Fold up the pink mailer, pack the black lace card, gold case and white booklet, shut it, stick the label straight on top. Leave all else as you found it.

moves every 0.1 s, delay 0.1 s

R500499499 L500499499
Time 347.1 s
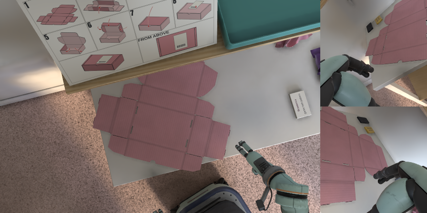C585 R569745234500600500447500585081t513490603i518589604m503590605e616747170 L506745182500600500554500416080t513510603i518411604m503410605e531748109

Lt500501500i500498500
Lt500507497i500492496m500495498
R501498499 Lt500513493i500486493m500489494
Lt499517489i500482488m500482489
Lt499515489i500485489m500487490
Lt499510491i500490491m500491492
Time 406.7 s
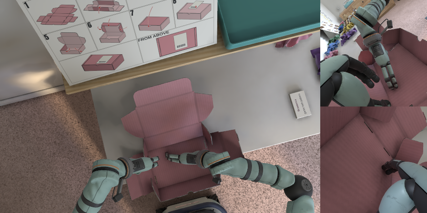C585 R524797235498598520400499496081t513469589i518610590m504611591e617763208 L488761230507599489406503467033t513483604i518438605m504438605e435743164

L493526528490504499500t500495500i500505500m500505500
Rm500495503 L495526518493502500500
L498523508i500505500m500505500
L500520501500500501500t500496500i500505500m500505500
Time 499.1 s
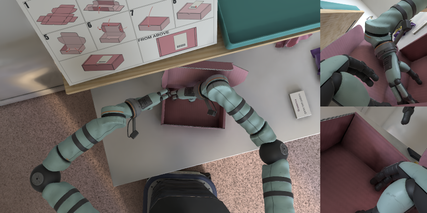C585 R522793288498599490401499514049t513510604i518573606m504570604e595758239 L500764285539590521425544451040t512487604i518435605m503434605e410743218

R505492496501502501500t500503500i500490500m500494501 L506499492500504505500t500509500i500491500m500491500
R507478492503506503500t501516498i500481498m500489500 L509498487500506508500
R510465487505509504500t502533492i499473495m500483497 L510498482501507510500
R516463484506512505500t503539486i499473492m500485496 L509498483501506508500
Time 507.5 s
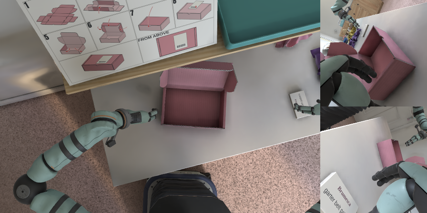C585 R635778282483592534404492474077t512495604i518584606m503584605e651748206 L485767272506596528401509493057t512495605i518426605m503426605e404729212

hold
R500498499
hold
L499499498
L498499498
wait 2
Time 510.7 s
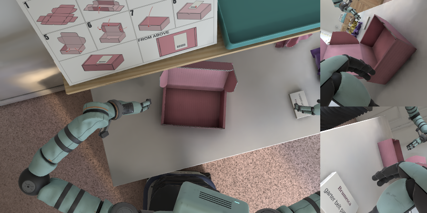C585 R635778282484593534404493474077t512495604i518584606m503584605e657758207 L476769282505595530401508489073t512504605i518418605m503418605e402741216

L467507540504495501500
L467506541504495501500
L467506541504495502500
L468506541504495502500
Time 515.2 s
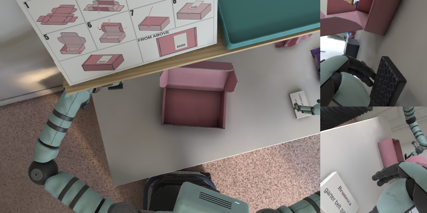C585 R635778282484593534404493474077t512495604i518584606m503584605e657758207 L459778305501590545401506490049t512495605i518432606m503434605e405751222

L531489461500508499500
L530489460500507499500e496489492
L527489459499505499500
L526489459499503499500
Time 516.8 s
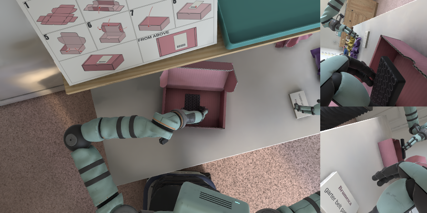C585 R635778282484593534404493474077t512495604i518584606m503584605e657758207 L531771276507590543400506503049t512495605i518432606m503434605e432749249

L531501505
L520500503
L509499501
hold
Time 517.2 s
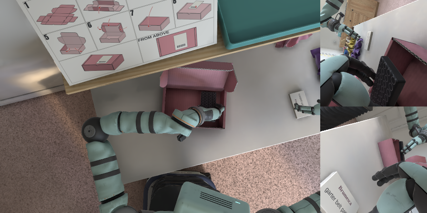C585 R635778282484593534404493474077t512495604i518584606m503584605e657757206 L544772278507590544400506503049t512495605i518432606m503434605e446750255

hold
hold
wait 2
L498498499
hold
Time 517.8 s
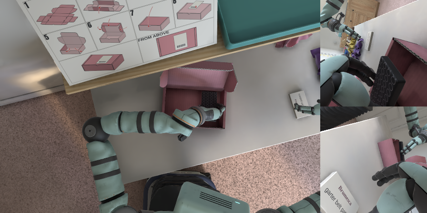C585 R635778282484593534404493474077t512495604i518584606m503584605e657757206 L544772278507590544400507503049t512495605i518432606m503434605e447750255

hold
L499498499
hold
L499502500
L500509502
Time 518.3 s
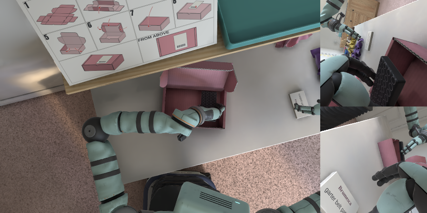C585 R635778282484593534404493474077t512495604i518584606m503584605e657757206 L544772278507590544400507503049t512495605i518432606m503434605e447750255

L500518503
L500528504
L500531503
L500529501
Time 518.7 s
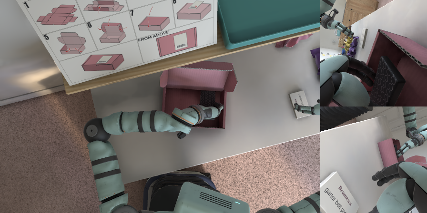C585 R635778282484593534404493474077t512495604i518584606m503584605e657758206 L544782280507590544400507503049t512495605i518432606m503434605e447756254

L500523499t500492500i500507499m500501500
L499515499t499500500i500501500m500501500
L499507499t500501500i500499500m500499500
L499503499t500501500i500498500m500498500
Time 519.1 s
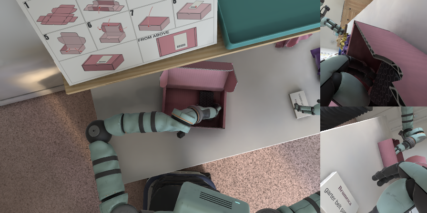C585 R635778282484593534404493474077t512495604i518584606m503584605e657757206 L544791281507590544400507503050t512496605i518432606m503434605e446763253

Lt501502500i500498500m500497500
Lt501502500i500497500m500496500
Lt501508500i500490500m501485501
Lm501484500
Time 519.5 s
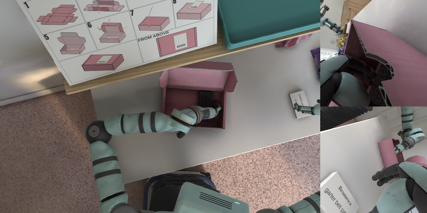C585 R635778282484593534404493474077t512495604i518584606m503584605e657758207 L544792281508590544400507503055t512498605i518429606m503431605e446764253

Lm501489500
Lm500495499
L499494499t500498501i499500500m500501500
L499487498t500491501i499505500m500504500
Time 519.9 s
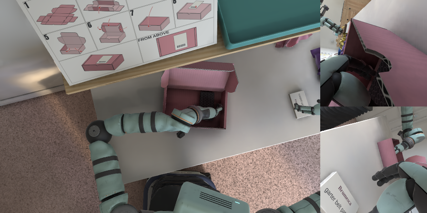C585 R635778282484593534404493474077t512495604i518584606m503584605e657757206 L544792281507590544400507503073t512505605i518420606m504418605e446764253

L499476497t501484501i499509500m500507500
L499463495t500498499i500499499m500501500
L496458492t500500499i501500500m500501500
L489461490t500507499i500494500m500497500
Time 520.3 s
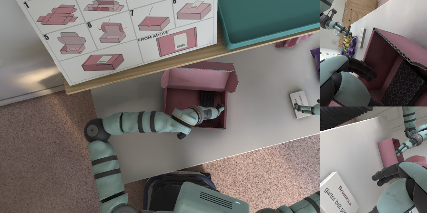C585 R635778282484593534404493474077t512495604i518584606m503584605e657757206 L544780279507590544400507503059t513495605i517425605m504422605e447757254

L478469489i500497500
L466480488
L457488489
L452493490
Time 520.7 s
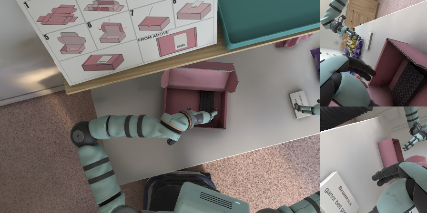C585 R635778282484593534404493474077t512495604i518584606m503584605e657758207 L533768275508589544400507503067t513500605i518421605m504420605e438748252

L450495491
L449496493
L449497496
L449498499
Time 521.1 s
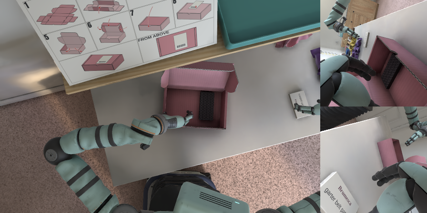C585 R635778282484593534404493474077t512495604i518584606m503584605e657758206 L511766271508589544400507503067t513500605i518421605m504420605e418745238

L450500503499499500500t500504500i500497500m500497500
L452501509
L458502518500498501500
L467504528500496501500
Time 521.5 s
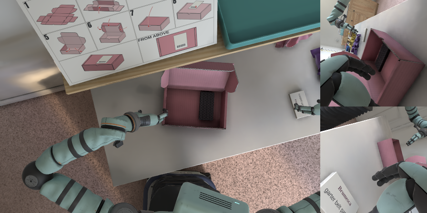C585 R635778282484593534404493474077t512495604i518584606m503584605e657758207 L490767274508590544400507502073t513504605i518418605m504418605e404742220

L475506537500494500500
L479507543500493500500
L481507545500493501500
L482506545501493501500
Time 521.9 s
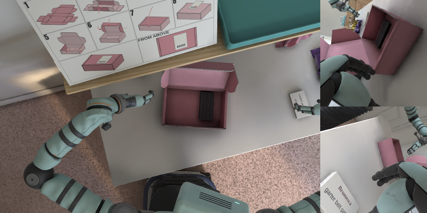C585 R635778282484593534404493474077t512495604i518584606m503584605e657758207 L479770291504590543400508494074t513504605i518418605m504417605e404745220

L483507545501493501500
L482507546501493500500
L482507546501493500500
L483507546501493501500
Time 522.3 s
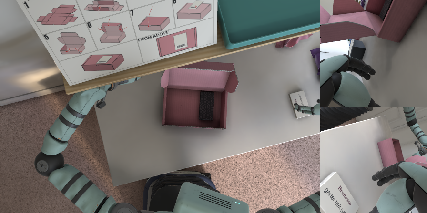C585 R635778282484593534404493474077t512495604i518584606m503584605e657758207 L470773312500590543402508484074t513504605i518418605m504417605e410751229

L483507545501493501500
L484506542501494501500
L487505534501495501500
L491503524501496501500
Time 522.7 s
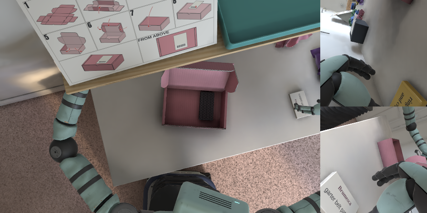C585 R635778282484593534404493474077t512495604i518584606m503584605e657758206 L463777331496590543403507476074t513504605i518418605m504417605e420754239

L495501514501497501500
hold
hold
hold
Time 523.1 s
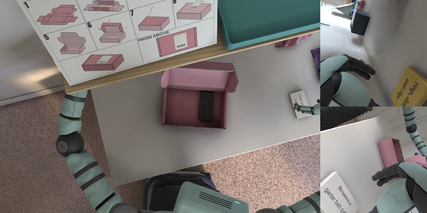C585 R635778282484593534404493474077t512495604i518584606m503584605e657757206 L461778336494590543404506473074t513504605i518418605m504417605e425754243

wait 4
L500498499
hold
hold
L500505498500499499500
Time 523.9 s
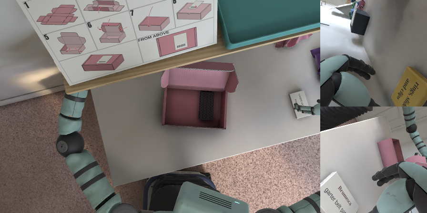C585 R635778282484593534404493474077t512495604i518584606m503584605e657757206 L461778336493590543404506472074t513504605i518418605m504417605e425754244

L499513498500498499500
L498521498500497500500
L499525498501497500500t500498500i500503500m500503500
L499523498501498500500t500496500i500505500m500505500
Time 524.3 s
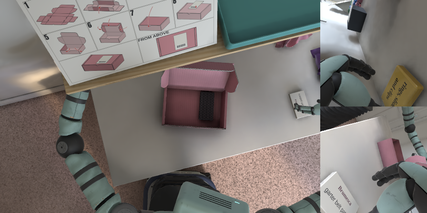C585 R635778282484593534404493474077t512495604i518584606m503584605e657757206 L460785336492590543405507469074t513504605i518418605m504417605e424757242

L499517498500499500500m500505500e501507500
L500510498t500496500i500504500m500505500e502503501
L500504499t500497500i500505500m500505500
Lt500497500m500505500
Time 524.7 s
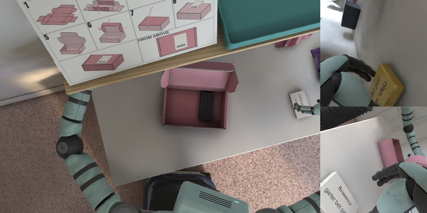C585 R635778282484593534404493474077t512495604i518584606m503584605e657758206 L460792336492590543406507468064t513500605i518423605m504423605e423761241

Lt500497500i500505500m500505500
Lt500497500i500505500m500505500
Lt500497500i500505500m500505500
Lt500497500i500505500m500505500
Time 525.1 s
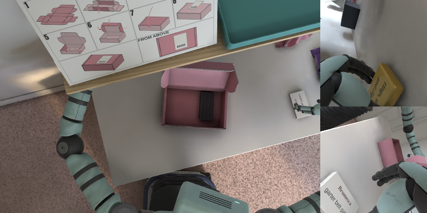C585 R635778282484593534404493474077t512495604i518584606m503584605e657758206 L460793336492590543406507468055t513497605i517429605m504429605e423761241

Lt500497500i500505500m500505500
Lt500499500i500501500m499500500
Lt500491500i500504500m500501500
Lt501484499i500508499m500503499
Lt501482499i500509499m500505499
Lt501483499i500511499m500507499
L500493498t501483499i500512498m500508499
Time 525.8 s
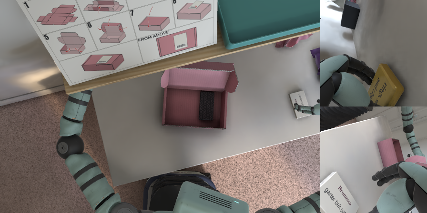C585 R635778282484593534404493474077t512495604i518584606m503584605e657758206 L460793336492590543406507468050t513495605i518432605m504431605e423761241

L500487497
L501480492m500507499
L502476484500502500500
L506477471500505500500
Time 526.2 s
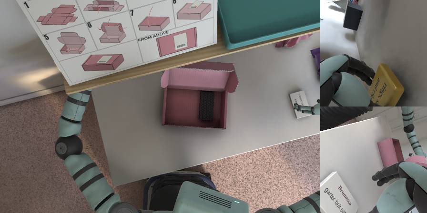C585 R635778282484593534404493474077t512495604i518584606m503584605e657758206 L461788335492590543406507468050t513495605i518433605m504432605e422759240

L508482460500507500500
L510486453500508500500
L511487450499509499500
L511487449499510499500
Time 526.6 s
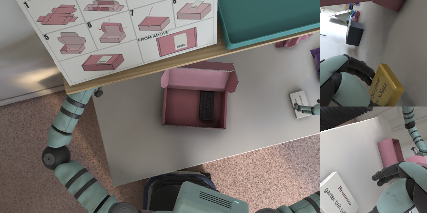C585 R635778282484593534404493474077t512495604i518584606m503584605e657758206 L464780319495589545403506477050t513495605i518433605m504432605e412755232

L511488449499509500500
L512488450499508500500e484483475
L514488450499507499500
L518488451499505499500
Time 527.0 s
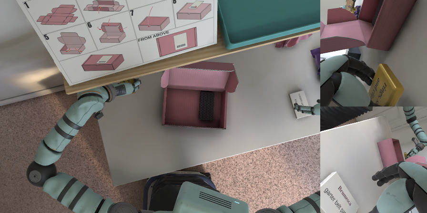C585 R635778282484593534404493474077t512495604i518584606m503584605e657758207 L470775297501589545401506489050t513495605i518433605m504432605e403748219

L522488455
L528490463
L535492471499501500500
L543494481
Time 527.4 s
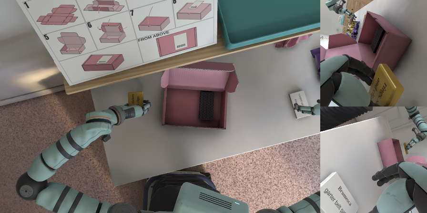C585 R635778282484593534404493474077t512495604i518584606m503584605e657758207 L480771278503589545400507493050t513495605i518433605m504432605e401741212

L548496490
L550498497
L550499501
L546500508
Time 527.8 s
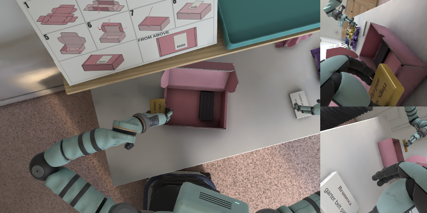C585 R635778282484593534404493474077t512495604i518584606m503584605e657758207 L501770274503590544400506494050t513495605i518433605m504432605e410746229

L541501513
L531502512
L519502509
L508500504
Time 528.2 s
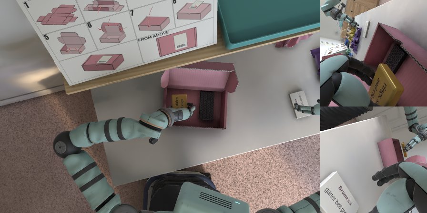C585 R635778282484593534404493474077t512495604i518584606m503584605e657757207 L519771278503590544400506494050t513495605i518433605m504432605e425749244

hold
hold
hold
L499499500
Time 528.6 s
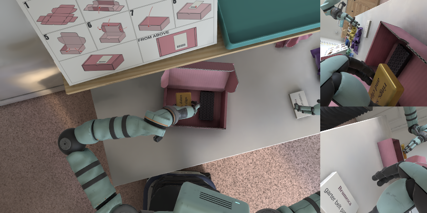C585 R635778282484593534404493474077t512495604i518584606m503584605e657757206 L521771280503590544400506494050t513495605i518433605m504432605e428750246

hold
L500502500
L500509501
L501518502
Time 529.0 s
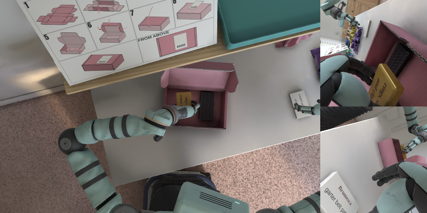C585 R635778282484593534404493474077t512495604i518584606m503584605e657757206 L522772280503590544400507494050t513495605i518433605m504432605e428751246

L501527503t500482499i499511499
L500531503
L500529501
L500523499t500491500i500506500m500503500
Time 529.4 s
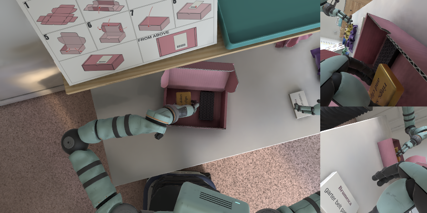C585 R635778282484593534404493474077t512495604i518584606m503584605e657758207 L522784282503590544400507494050t513495605i517433605m503432605e428758245

L500515498t501500500i501500500m501500500
L499508499t500501500i501499500m500499500
L499503499t500502500i500498500m500498500
Lt500502500i500498500m500498500
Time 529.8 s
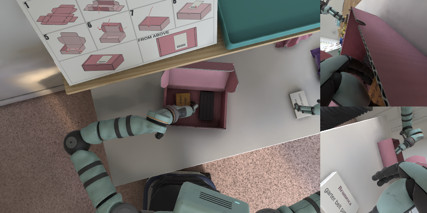C585 R635778282484593534404493474077t512495604i518584606m503584605e657757206 L522792282503590544400507494053t513497605i518432606m504431605e428764244

Lt500502500i500497500m500497500
Lt500506500i500490500m500490500
Lm500491500
Lt500503500
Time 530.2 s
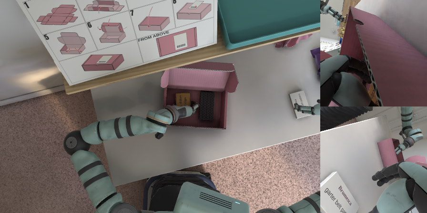C585 R635778282484593534404493474077t512495604i518584606m503584605e657758206 L522792282503590544400507494064t513501605i518425606m504425606e428764244

Lt500499500
R499499499 L499500499
R499500499e497501503 Lt500498500e501500497
Re495498502 L499500499e502496494
R499499498e494495502 Le502494491
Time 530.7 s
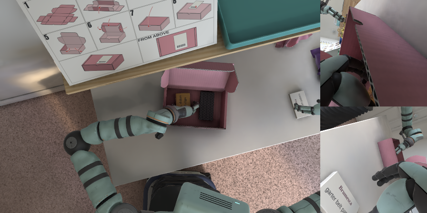C585 R635778282484593534404493474077t512495604i518584606m503584605e657757207 L522792282503590544400506494069t512502605i518421606m504420605e428764244

Re493494502 L499500499e503493489
Re492493503 Le504491488
Re491492503 Le504490489
R499499499e491492503 L500499499e504491490
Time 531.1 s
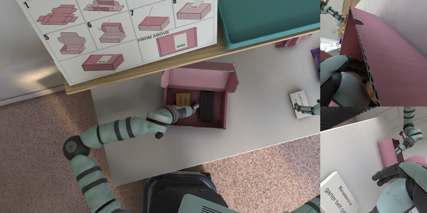C585 R635778282484592534404493474077t512495604i518584606m503584605e655754206 L522792282503590544400506494068t513501605i518421606m504420605e429759239

R499498499e492492503 Le504492491
Re494493502 L499498499e503494493
R499497499 Le502496496
hold
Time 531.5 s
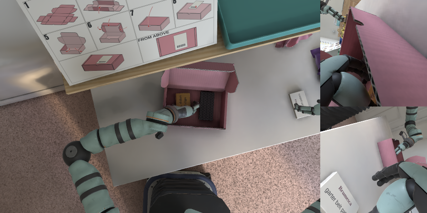C585 R635778282484593534404493474077t512495604i518584606m503584605e652750205 L523792282503590544400506494068t513501605i518421606m504420605e430755235

R499498499
hold
hold
hold
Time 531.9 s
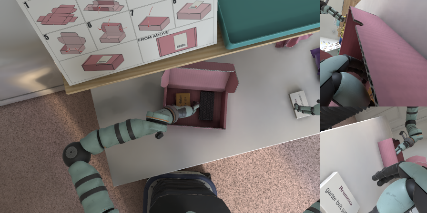C585 R635778282484593534404493474077t512495604i518584606m503584605e652750205 L522792282503590544400506494068t512501605i518421606m504420605e430755235

R499504499499500500500 L499490499
R500513500497500499500 L499481498
R501521500496500499500 L499469496
R501525500496500499500t500503500i500498500m500498500 L498459494
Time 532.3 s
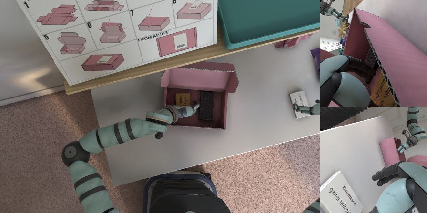C585 R635782282485593532404493474077t512495604i518584606m503584605e651751206 L522788282503590544400506494068t513501605i518421606m504420605e430753235

R501522499t500506500i500496500m500495500 L494458488
R499515499499499499500i500496500 L486462483
R499507498t500505500i500496500m500495500 L475471481
R499502499t500505500i500496500m500495500 L465482481
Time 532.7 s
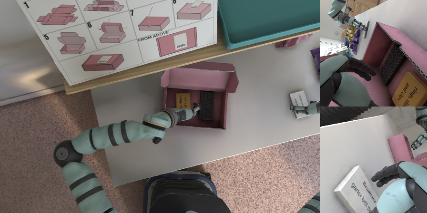C585 R636792282485595528404493474068t512499604i518581606m503580605e649755208 L520772277503590544400507494068t513501605i518421606m504420605e426742235

Rt500506500i500496500m500495500 L457490486
Ri500496500m500495500 L452495494
Rt500505500i500496500m500495500 L452498500499500499500
Rt501505500i500496500m500495500 L455498504499500498500t500503500i500496500m500496500
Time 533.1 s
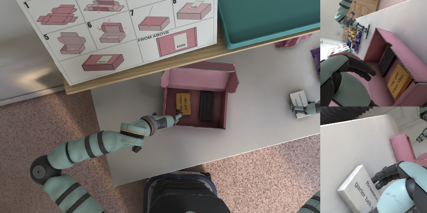C585 R636793282485595528404493474058t512505604i518576606m503575605e648755209 L502766271504590544400507494068t513501605i518421606m504420605e411734223

Rt501500500i500496500m501500500 L464497510497500494500t500509499i500492499m500491500
Ri500501500m500501500 L474495515495500490500i500491499m500491500
Rt500507500i500498500m500498499 L484493519494499487500
Rt500514500i499494500m500495500 L491492522494499485500
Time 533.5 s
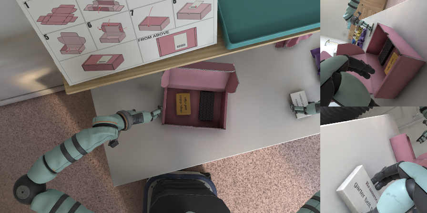C585 R636793282485595528404493474056t513505604i518573606m503573605e648755209 L486765275512591540401516494080t513508604i518414605m504413606e403731211

Rt500519499i499489500m500493499 L494492523493499484500t500501500
L494492523493499484500m500499500
R499499498i500489499m500493499 L494492522493499483500
L495493522493499483500
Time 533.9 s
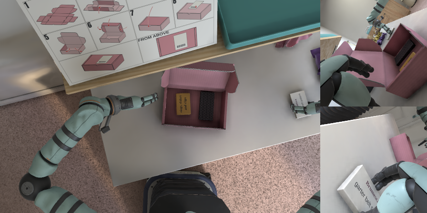C585 R636793282485595528404493474053t512508605i518573606m503573605e648755209 L484762285534589531408538490080t513510603i518411604m504411606e405739213

Rt501517498 L495493522493499484500e516528514
L495492522493499484500e520532515
L494493522493499483500e524532516
L495493523494499484500e527528517
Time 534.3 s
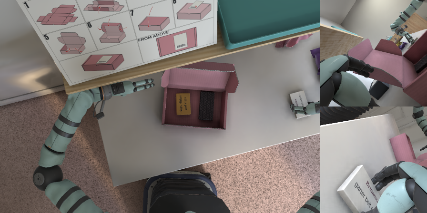C585 R636793282486595528404493474053t512507605i518573605m503572605e648755208 L482759295555580521421559484080t513510603i518411604m504410606e411751219

L498488523494499486500e529519520
L502482524495499489500e530510523
L508476524498499493500e531500526
L511472523499499497500e531492527
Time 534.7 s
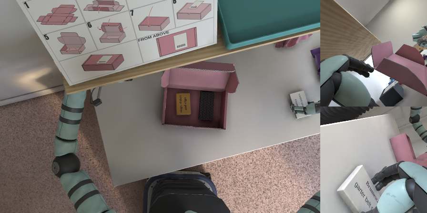C585 R636793282486595528404493474053t512507605i518573605m503572605e648755208 L481754306572568515436573477080t513510603i518411604m504410606e423759227

L510475517e527489522
L508482510e520492515
L504489505
hold
